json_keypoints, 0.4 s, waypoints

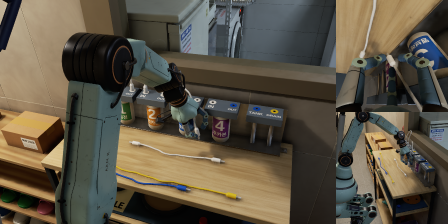R 509 -84 76, 28 -28 -92, 96 10 27, 32, tips 0 -24 147, 20 12 147, -21 12 147. Base. Camera -277 -303 718, 76 31 -57, 34 -94 -5
{"arm": {"points": [475.5, -49.4, 185.9, 484.2, -86.0, 69.0, 534.4, -81.0, 82.9], "thumb": [0.0, -24.3, 146.8], "index": [20.5, 12.2, 147.0], "middle": [-21.1, 12.4, 146.9]}, "base": [0.0, 0.0, 0.000]}

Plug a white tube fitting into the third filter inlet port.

{"arm": {"points": [474.1, -48.0, 185.4, 492.7, -83.3, 71.0, 524.3, -80.1, 80.0], "thumb": [0.0, -15.8, 145.8], "index": [12.0, 7.2, 145.5], "middle": [-13.1, 7.4, 145.4]}, "base": [0.5, -0.1, 0.000]}
